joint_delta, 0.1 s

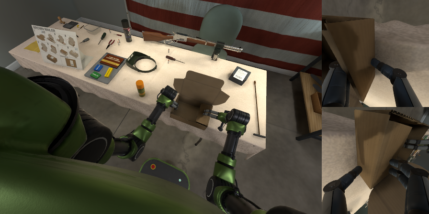R joints -1 4 102 2 -84 -90, 566 -117 808, 28 67 -69, -26 74 62, 61, tips 0 -39 145, 12 40 147, -12 38 147. L joints -9 6 97 -20 -92 -81, 552 136 761, 23 -38 -90, 8 93 -37, 3, tips 0 -2 142, 12 -23 144, -12 -22 146. Torso joints 574. Base. Head 24 60. Camera 93 26 1563, 46 20 -87, 41 -91 0

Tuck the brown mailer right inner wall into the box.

R486499503470496514497t500503500i500498500m500498500 L502499494503504498497t500486492i500518493m500521492 B500500500 E499500
